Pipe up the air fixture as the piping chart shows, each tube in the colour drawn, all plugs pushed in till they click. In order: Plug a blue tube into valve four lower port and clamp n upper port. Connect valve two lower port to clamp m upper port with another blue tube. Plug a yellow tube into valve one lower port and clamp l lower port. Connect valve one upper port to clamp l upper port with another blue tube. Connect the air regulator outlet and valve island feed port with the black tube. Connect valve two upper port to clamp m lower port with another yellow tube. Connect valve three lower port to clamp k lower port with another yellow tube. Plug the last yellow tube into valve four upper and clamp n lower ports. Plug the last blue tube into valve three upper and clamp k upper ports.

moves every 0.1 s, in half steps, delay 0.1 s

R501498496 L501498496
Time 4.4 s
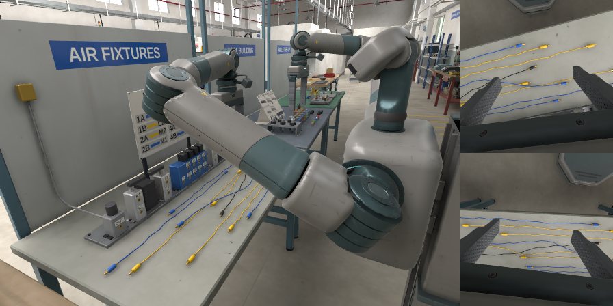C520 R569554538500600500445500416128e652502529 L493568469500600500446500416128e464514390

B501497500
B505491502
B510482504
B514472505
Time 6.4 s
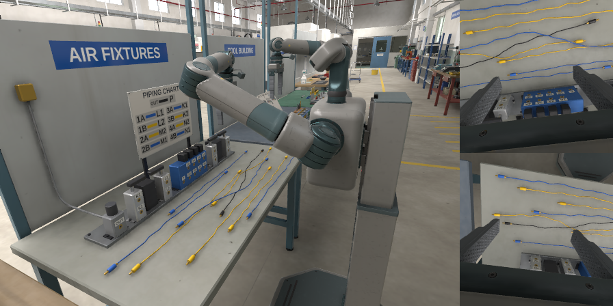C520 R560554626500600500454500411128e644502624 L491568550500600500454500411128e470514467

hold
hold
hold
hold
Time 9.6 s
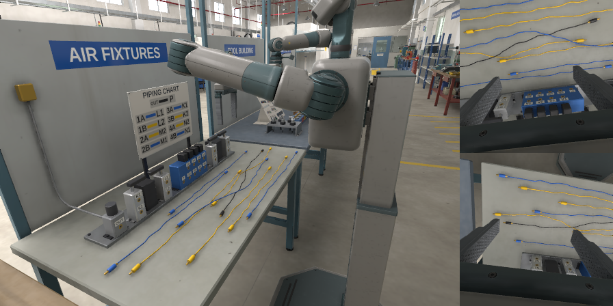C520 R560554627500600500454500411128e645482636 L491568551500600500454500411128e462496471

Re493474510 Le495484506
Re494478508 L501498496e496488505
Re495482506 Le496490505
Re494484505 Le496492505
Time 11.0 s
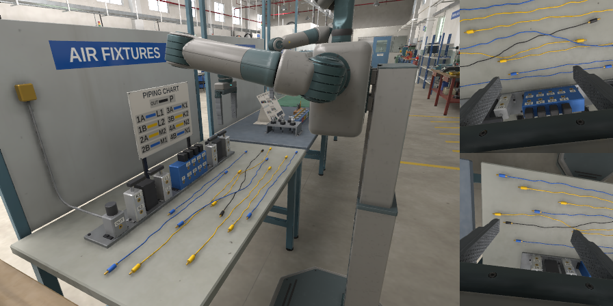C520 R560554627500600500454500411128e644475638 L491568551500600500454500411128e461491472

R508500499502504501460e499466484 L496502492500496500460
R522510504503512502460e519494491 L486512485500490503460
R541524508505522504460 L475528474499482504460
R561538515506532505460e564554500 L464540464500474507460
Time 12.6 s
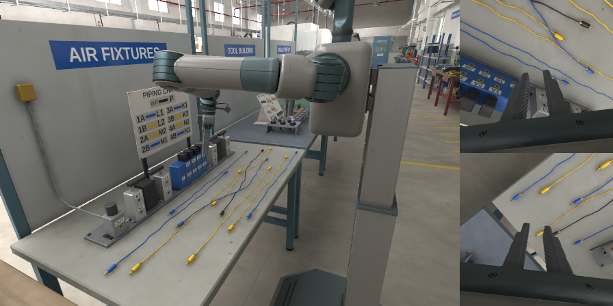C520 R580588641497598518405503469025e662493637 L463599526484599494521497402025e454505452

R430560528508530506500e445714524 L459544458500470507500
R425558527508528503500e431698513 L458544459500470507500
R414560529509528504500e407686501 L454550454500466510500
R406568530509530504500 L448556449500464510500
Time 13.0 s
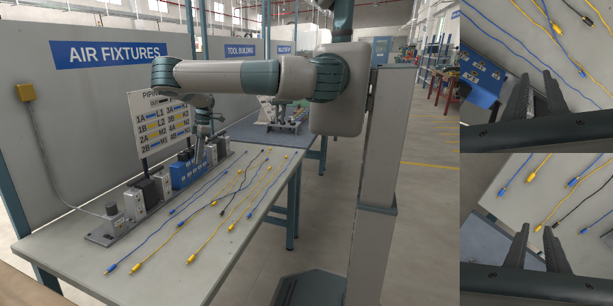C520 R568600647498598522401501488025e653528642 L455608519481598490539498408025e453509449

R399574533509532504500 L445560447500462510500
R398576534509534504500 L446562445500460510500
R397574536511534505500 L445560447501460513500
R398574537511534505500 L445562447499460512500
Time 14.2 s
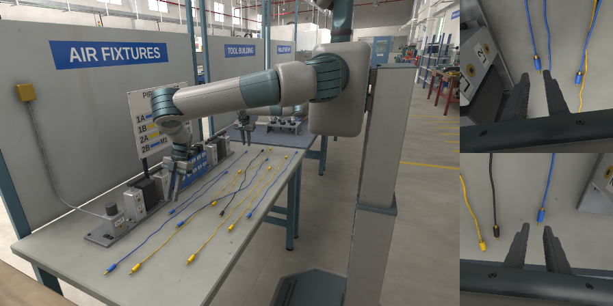C520 R519638665509594533411493545025e598574631 L427638495476594474587509452025e453530440

hold
hold
R500496500
hold
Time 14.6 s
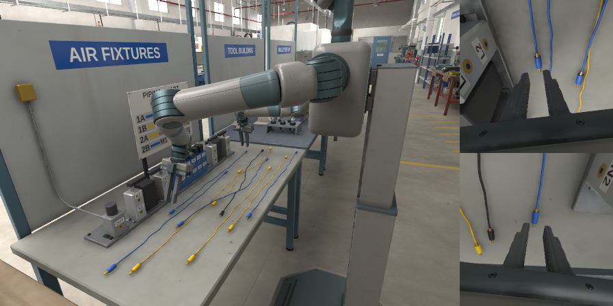C520 R517639666509594534412491546025e596573631 L427639494476593474588510454025e453530440

hold
R501494498
L502496497
hold
hold
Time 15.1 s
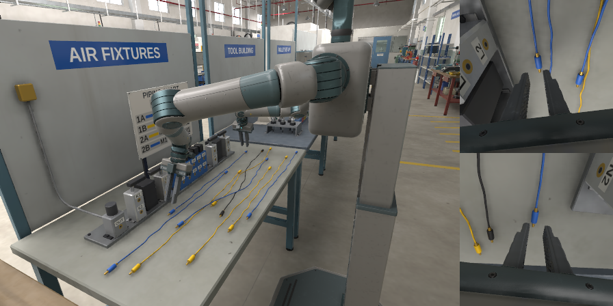C520 R517639666508594534412491546025e596573631 L427639494476593474588510454025e453530440

L501498498
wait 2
R502512497 L503514500
R502530497 L504532501500500497500
R504546498 L504546501
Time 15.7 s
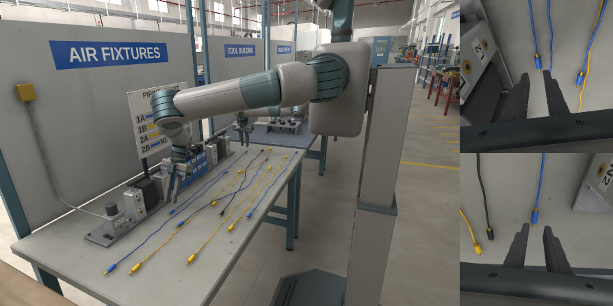C520 R517640666508594534412491546025e596573631 L427640494476593474588510454025e453531440

R503550500498500499500 L504550501500502497500
R503546500 L503546500
R502538497 L504538498
R502522497 L503522500
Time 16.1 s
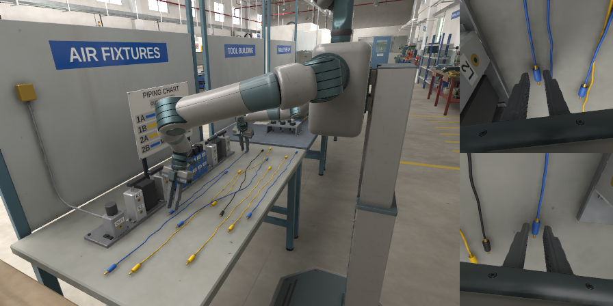C520 R517648666509594533412492546025e595576629 L427648494477594473588508454025e454537443

L503510500
hold
R501498498500500500475 L501500498500500500475
hold
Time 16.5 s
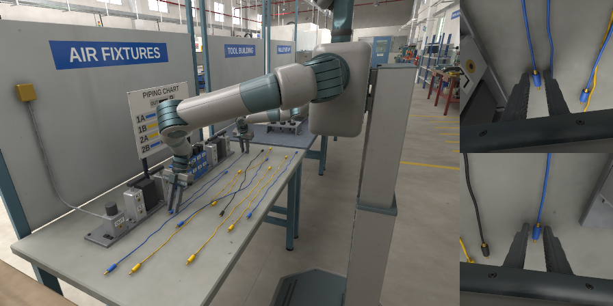C520 R517651666509594533412492546025e595577629 L427651494477594473588508453024e455539444

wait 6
R502496497
hold
hold
hold
R498476493 L505476504
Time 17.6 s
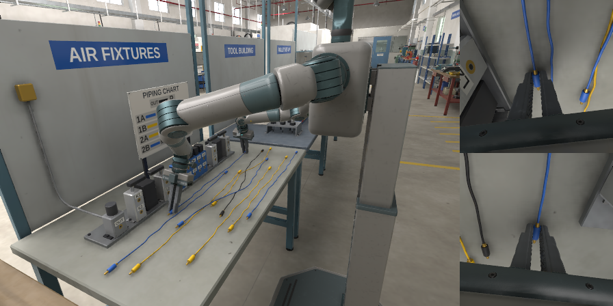C520 R517651666509594533412492546012e595577629 L427652495477594473588508453012e455539444

R497456488501496498500 L509454512500504500500e494470508
R493446485501484498500 L516438532500516500500
R495450486501472498500 L527436547498528499500
R495458486501462498500 L534438562498538499500
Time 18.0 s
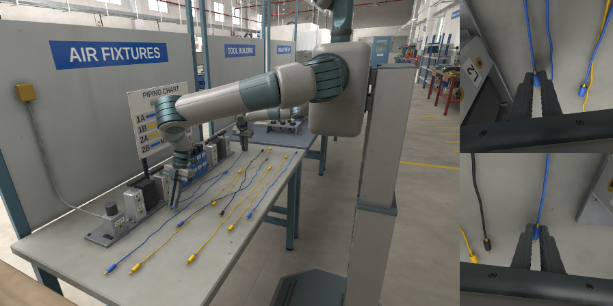C520 R517647665509594534411492545012e595575630 L428647496477594474587508452012e454534444

R495462486501458498500 L536440569498542499500
R495464486500458497500e519484514 L537448572496544499500
R494462488500458497500e518484513 L538456573496546499500
R492462487500456497500 L540468574497546500500
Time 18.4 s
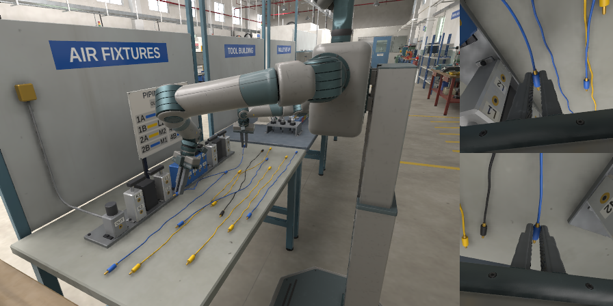C520 R516640663502593536403493523012e600571633 L434636507472594479574507433012e453527450

R493464485501456498500 L540476577498544499500
R490466483501456498500 L541484580498544499500
R490470480501456498500 L543490584498544499500
R487474478500456497500 L544496585498546499500
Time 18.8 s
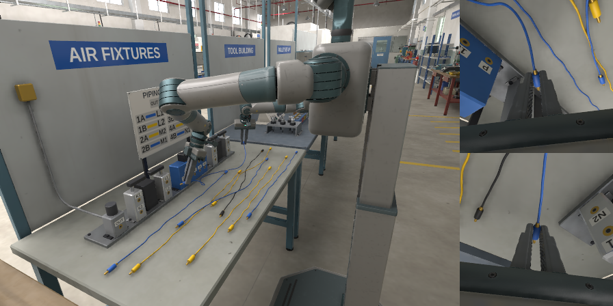C520 R514634661494593536400495497012e604567636 L441631521467593485553505415012e455524459

R486478475500458497500 L543498586498544499500e519498569
R484482471501458498500 L543498584500544500500
R482486467501456498500 L543498584500544500500
R480488466501456498500 L544498585500546500500
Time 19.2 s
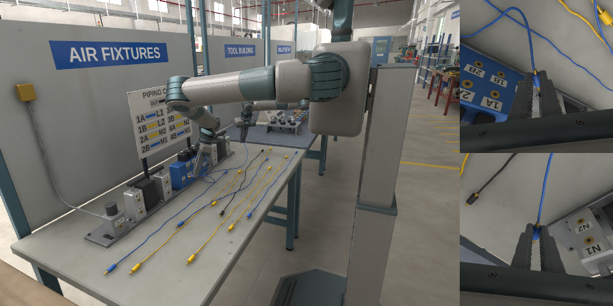C520 R512630657486593533405496470012e607564638 L448630536465593493528503404012e458524470

R481486469500456497500 L544498585498546499500
R481486469500458497500 L544498585498546499500
R481486469501458498500 L544498585498544499500
R482484467501456498500e498496503 L546500586498544499500
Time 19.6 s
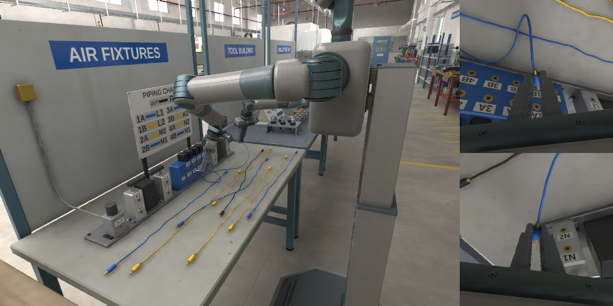C520 R508627652478593528418498443012e607561639 L457630554464593503497502400012e462524481

R483480470501456498500 L544500585500544500500
R484476471500456497500 L544502585500544500500
R485476474500458497500 L540506581500544500500
R484490478500462500500 L525530568500534500500
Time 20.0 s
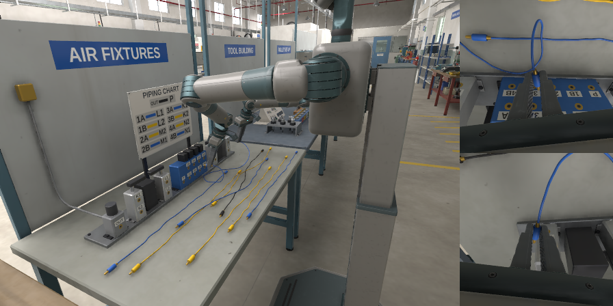C520 R504625647473594522436499423012e607560640 L465631569467594511470501405012e467525490

R481508486500468500500 L504554552500524500500
R475518497500480500500 L485556534
R472518504 L475540521
R479510505 L478518509
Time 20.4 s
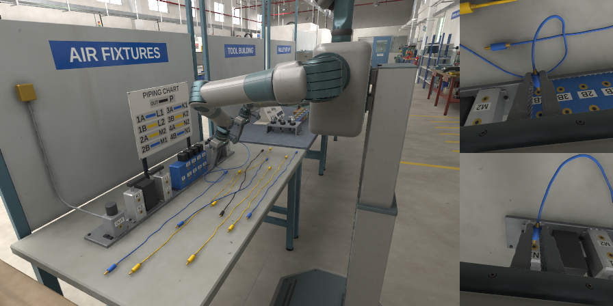C520 R501625644469594516452499412012e606559641 L468637579469594515455500411012e472532497

hold
hold
hold
hold
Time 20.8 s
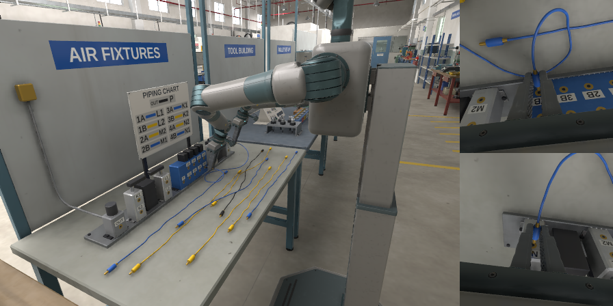C520 R498627645469594515454499411012e604560640 L464641582469594516454500411012e473534498

R496500502 L496498499
R491502506 L492498501499502502500
R487500508501498498500 L489498505
R487498508 L486498505
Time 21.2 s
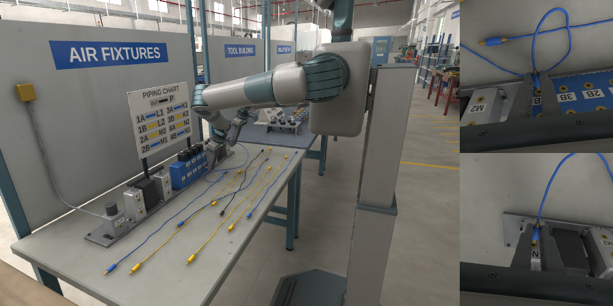C520 R498627646469594515454499411012e603560640 L464641582469594516454500411012e473534498

R481496509 L481498506
R476496509 L476498509
R468498516 L468498514
R464498518 L465498517
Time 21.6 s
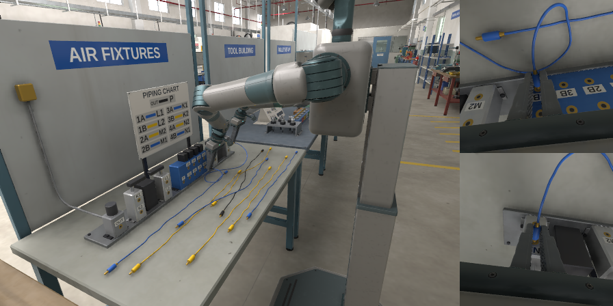C520 R495627647470594515455500411012e600560639 L461641583469594516453499412013e474535499

R468498516502502504500 L467498515503500502500
L472500514
hold
R481498509 L480500510
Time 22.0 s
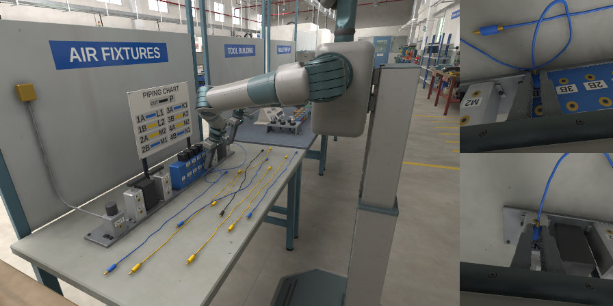C520 R493627648472595514454500411012e596560638 L459641584471594515453499412013e476536500

R493498502 L493500502
R505498496 L505500496
R509498494 L506498495
L506498495
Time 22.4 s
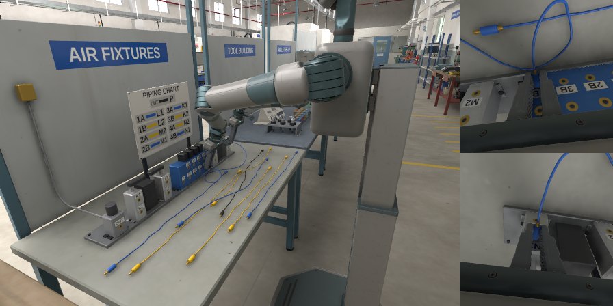C520 R493627648471594515454500411012e597560639 L459641584469594516453499412013e475536500

hold
hold
R505498496500500500510 L504498495500500500510
hold
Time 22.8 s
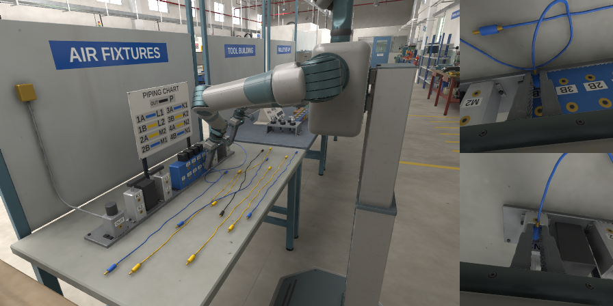C520 R493627648469594516454500411012e599560639 L459641584469594516453500412013e474535499

hold
hold
R501494496 L502494497
R508476493 L506480495
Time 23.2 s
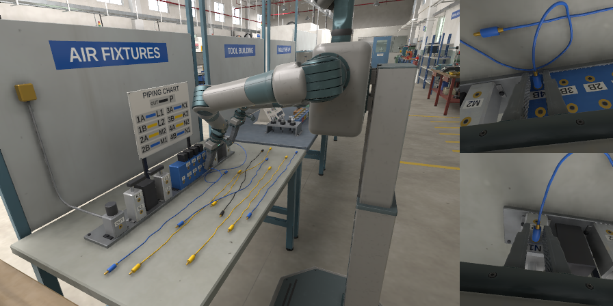C520 R494627648470594516454500411022e600560639 L460641584469594516453500412023e474535499

R518458489500504500503 L513458489
R533458485502516501500 L520430480500498500503
R547470480500530500500 L522414467500494500500e477430483
R554486477500538500500 L512416439500482500500e471430469
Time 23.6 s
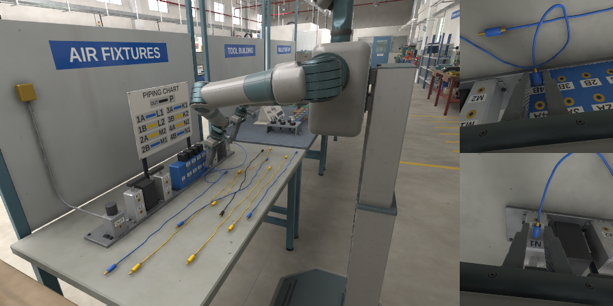C520 R495623647470594516453500412025e602558641 L461637583469594516453500412023e472530497

R557492480500544500500 L495430412500470500500
R555496479500544500500 L482446393498462499500
R555498479500544500500 L478456385498458499500
R555498479501544498500 L476466381498458499500
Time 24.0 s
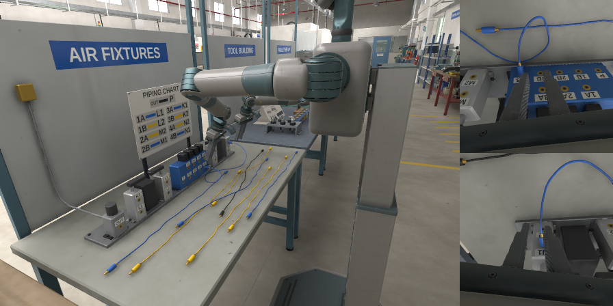C520 R506621644475594524431500428025e607558641 L462622570466593512467500406026e466518489

R557500480500544497500e510518493 L476472381498458499500
R558500478498546499500 L476482378498458499500
R557500480498546499500 L474490377498456499500
R557498480501546498500 L474496374498456499500
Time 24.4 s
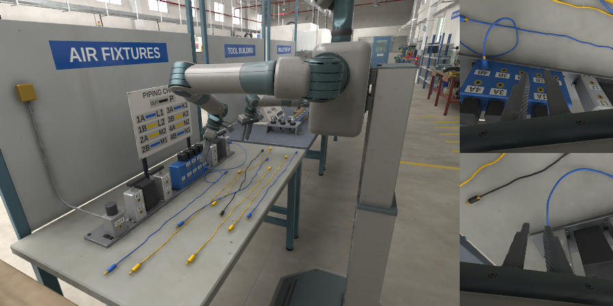C520 R516621640482594529414500449025e610561640 L457617550465594503491500400026e459513476

R558500478501544498500 L474498374498458499500
R557500477501544498500 L475500375498458499500e480494419
R555500479500544500500 L476500378500458500500e483496418
R555506479500544500500e505508496 L476500378500458500500e486496418
